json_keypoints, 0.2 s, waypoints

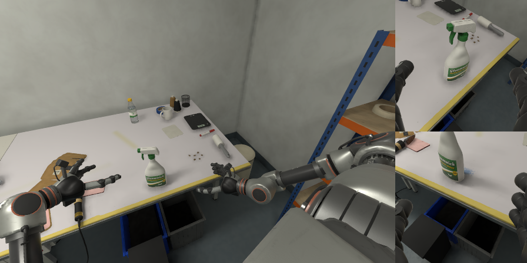R 477 -402 166, 89 30 -35, 33 -95 1, 115, tips 0 -67 146, 23 66 147, 0 66 147, -23 66 147. L 664 -52 292, 38 -86 -34, -90 -43 9, 113, tips 0 67 147, 23 -100 131, 0 -63 149, -23 -100 131. Base. Head -39 36. Camera 118 -55 787, 63 -50 -59, -63 -78 0
{"right": {"points": [370.7, -437.9, 208.5, 455.1, -337.8, 165.6, 499.1, -465.6, 166.9], "thumb": [0.0, -67.0, 146.0], "index": [23.0, 65.8, 147.1], "middle": [0.0, 65.8, 147.1], "ring": [-23.0, 65.8, 147.1]}, "left": {"points": [619.1, 51.4, 332.1, 604.5, -80.5, 297.7, 723.8, -24.0, 285.9], "thumb": [0.0, 67.5, 146.6], "index": [23.0, -100.2, 131.2], "middle": [0.0, -62.8, 148.6], "ring": [-23.0, -100.2, 131.2]}, "base": [0.0, 0.0, 0.000], "head": [-0.676, 0.634]}

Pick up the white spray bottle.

{"right": {"points": [413.1, -437.9, 202.2, 484.5, -330.3, 153.8, 542.1, -453.5, 156.0], "thumb": [0.0, -66.0, 146.0], "index": [23.0, 66.8, 147.1], "middle": [0.0, 66.8, 147.1], "ring": [-23.0, 66.8, 147.1]}, "left": {"points": [620.5, 27.8, 331.7, 609.1, -106.0, 298.9, 728.7, -41.3, 280.4], "thumb": [0.0, 69.5, 144.6], "index": [23.0, -102.4, 128.9], "middle": [0.0, -67.8, 146.6], "ring": [-23.0, -102.4, 128.9]}, "base": [0.0, 0.1, 0.000]}
